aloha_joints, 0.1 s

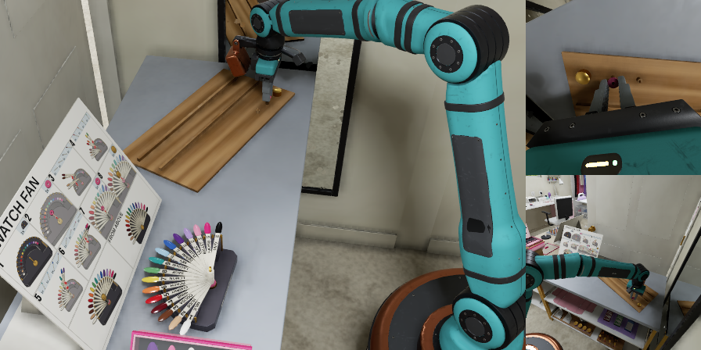R joints 56 19 93 0 68 -37, 487 -635 800, 0 0 -100, 34 94 0, 18. Camera 697 738 1729, -11 -74 -66, -99 12 3
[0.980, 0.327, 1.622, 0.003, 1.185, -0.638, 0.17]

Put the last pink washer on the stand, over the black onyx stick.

[0.957, 0.286, 1.597, 0.002, 1.251, -0.614, 0.09]
